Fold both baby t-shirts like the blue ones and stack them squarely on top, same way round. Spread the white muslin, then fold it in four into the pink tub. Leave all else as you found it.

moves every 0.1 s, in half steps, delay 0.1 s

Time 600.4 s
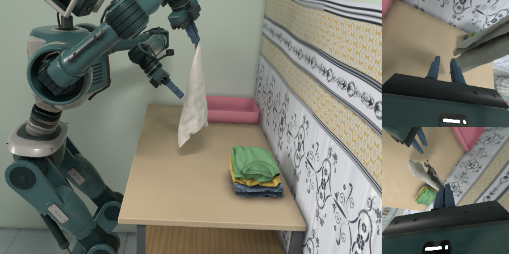C521 R506559588541586531547451573001e461532503 L497613607574566487501479402025e468575688

hold
hold
hold
hold
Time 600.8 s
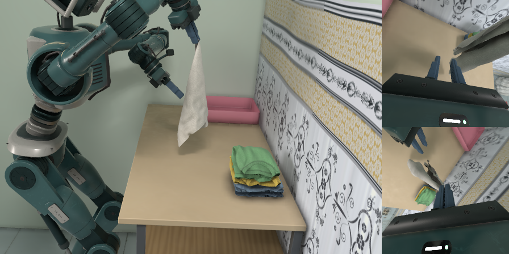C521 R506559588541586531547451573001e461532503 L497613607574566487501479402025e468575688

hold
hold
hold
hold
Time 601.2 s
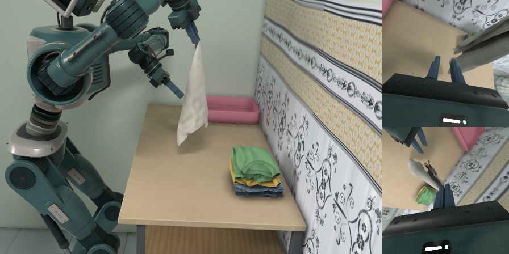C521 R506559588541586531547451573001e461532503 L497613607574566487501479402025e468575688

hold
hold
hold
hold
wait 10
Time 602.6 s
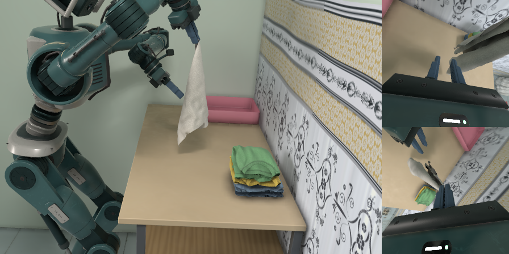C521 R506559588541586531547451573001e461532503 L497613607574566487501479402025e468575688

hold
hold
hold
hold
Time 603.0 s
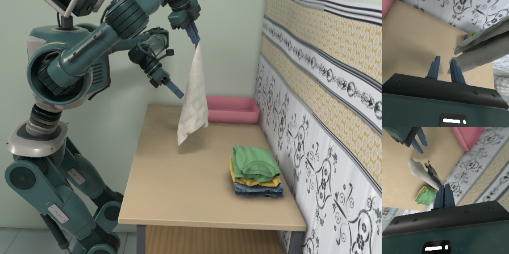C521 R506559588541586531547451573001e461532503 L497613607574566487501479402025e468575688

hold
hold
hold
hold
